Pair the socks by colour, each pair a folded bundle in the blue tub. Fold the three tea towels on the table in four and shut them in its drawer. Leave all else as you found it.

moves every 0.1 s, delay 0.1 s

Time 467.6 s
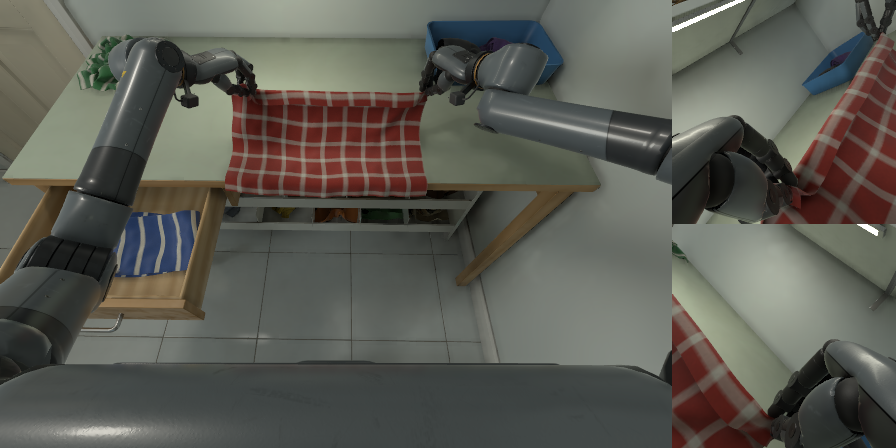C561 R553612399485593534462462584000t516542622i524554626m506553624r487548621e611555286 L448611398524593529439537430000t515449621i525439625m506434624r486441621e410597283 E500560

R499494471 L498493471
R499499471 L498499471
R499504472 L498504472
R498509473 L499508472
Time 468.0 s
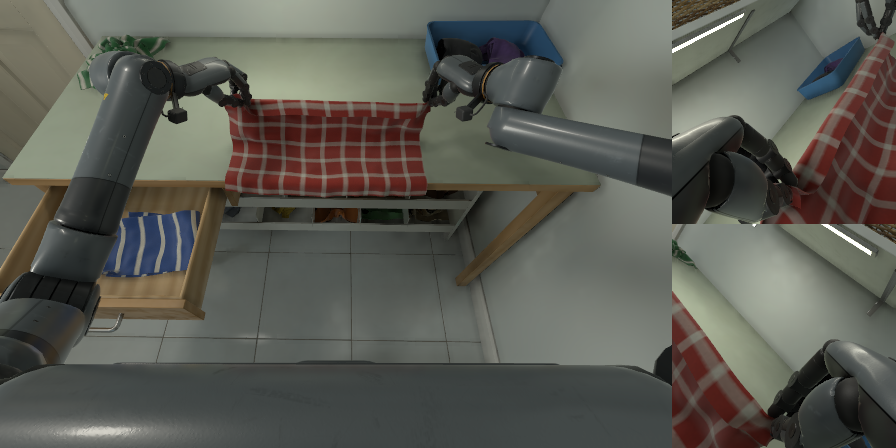C561 R553611387485593534462462584000t516542622i524554626m506553624r487548621e617556277 L447610385524593529439537430000t515449621i525439625m506434624r486441621e406601272 E500560

R498512474 L499511472
R499513475 L498513473
R499513476500500501500 L498513475
R499514478 L498514477500500499500
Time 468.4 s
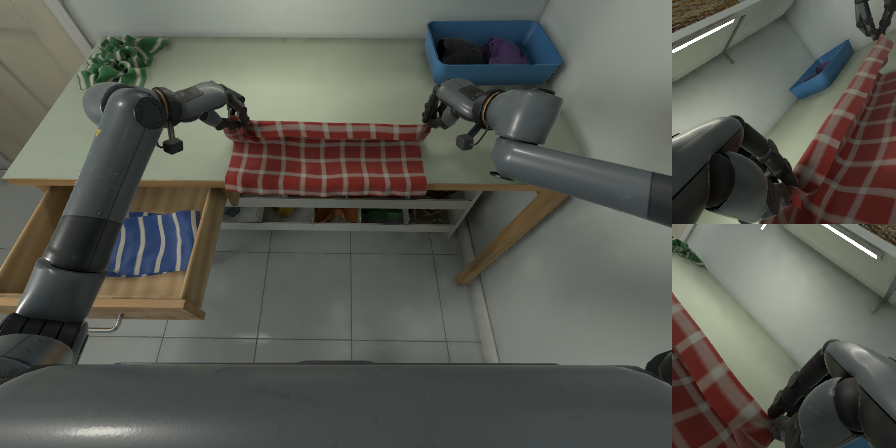C561 R552617376485593535462462584000t516542622i524554626m506553624r487548621e620561269 L446615373524593529439537430000t515449621i525438625m506434624r486441621e403605261 E500560

R499515480 L499515479
R499516482501500500500 L499516481501500499500
R500518484502500501500 L499517483501500499500e504507478
R500519485 L499518484501500499500e505507479
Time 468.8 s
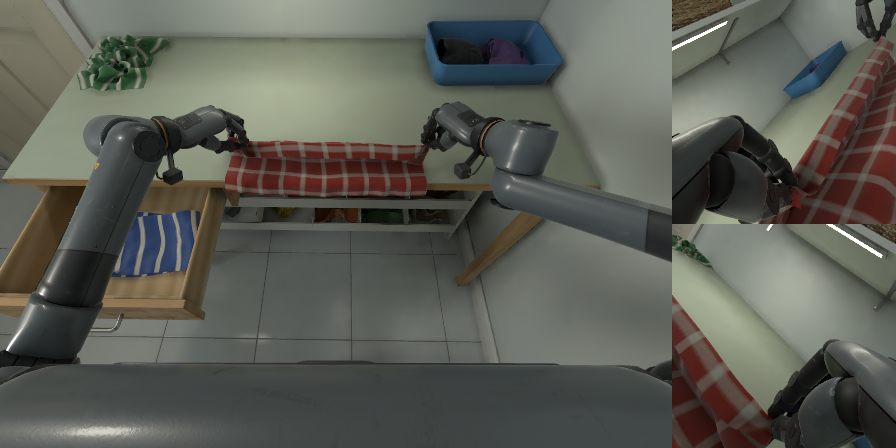C561 R552623368484592536462461584000t516542622i524554626m506553624r487548621e622567262 L446622365525592530440539430000t515449621i525438625m506434624r486441621e404608250 E500560

R500519486501500500500 L499519486501500499500
R499515490501500500500 L499515490
R500510495 L500509494
R500505499 L500504498
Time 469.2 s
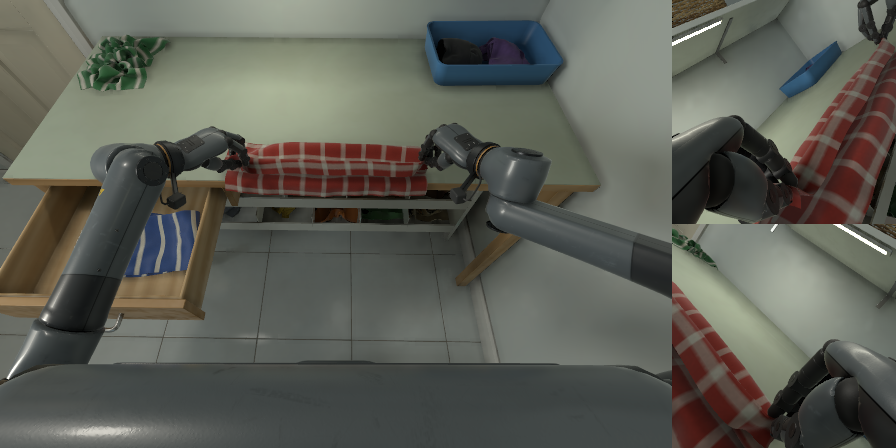C561 R551630363484591537463459583000t516542622i524554626m506553624r487548621e621574257 L446628361526591531440540431000t515449621i525438625m506434624r486441621e405610244 E500560

hold
hold
R500499499
hold
hold
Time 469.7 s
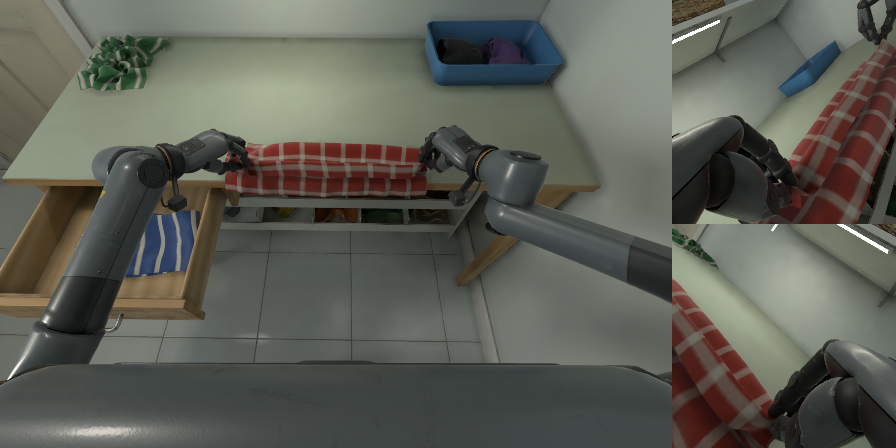C561 R551630363484591537463460583000t516542622i524554626m506553624r487548621e621574257 L446629360526592531440540431000t515449621i525438625m506434624r486441621e405610244 E500560

hold
R500502499 L500502498
R500504497501500501500 L500504497501500499500
R500506493 L500506494
R500509490501500501500 L499508492501500499500
